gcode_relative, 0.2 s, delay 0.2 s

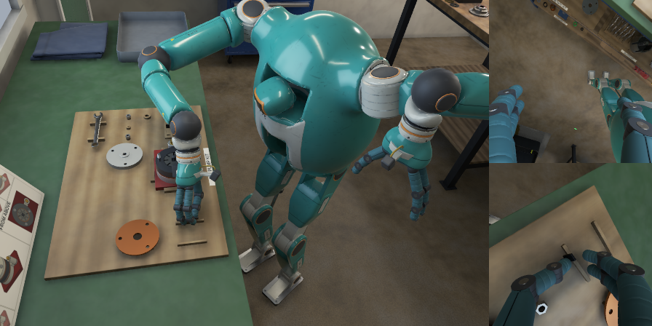R 479 62 31, 21 39 -90, 82 42 38, 18, tips 0 -7 145, 12 25 147, -12 31 147. L 233 399 265, 1 0 -100, 0 -100 0, 126, tips 0 75 145, 12 -74 147, -12 -74 147. Base. Camera 825 577 822, -51 -51 -69, -75 65 7

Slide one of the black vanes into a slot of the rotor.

T1 G91 G1 X0.0 Y0.0 Z0.0 A0.9 B-0.5 C0.0 S18.4
